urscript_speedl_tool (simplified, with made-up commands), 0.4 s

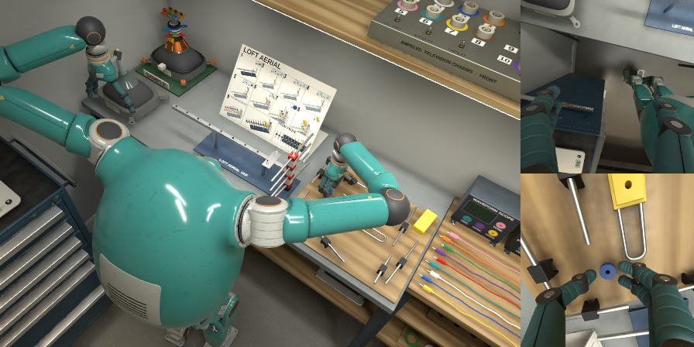R 319 1148 848, -1 100 0, -74 -1 -67, 30, tips 0 -24 146, 12 23 147, -12 23 147. L -403 852 935, 0 100 0, 89 0 -46, 126, tips 0 75 145, 12 -74 147, -12 -74 147. Base. Camera 1186, 5 78 62, 100 -6 0

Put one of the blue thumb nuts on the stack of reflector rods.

right: speedl(in_tool([0.000, 0.000, 0.022, 0.00, 0.00, 0.00]), a=5)
right: rq_move(194)
right: set_thumb([0.000, 0.000, 0.000])
right: set_index([0.000, 0.000, 0.000])
right: set_middle([0.000, 0.000, 0.000])
left: speedl(in_tool([0.000, 0.000, 0.000, 0.00, 0.00, 0.00]), a=5)
left: rq_move(0)
left: set_thumb([0.000, 0.000, 0.000])
left: set_index([0.000, 0.000, 0.000])
left: set_middle([0.000, 0.000, 0.000])
set_base([0.000, 0.000, 0.000])
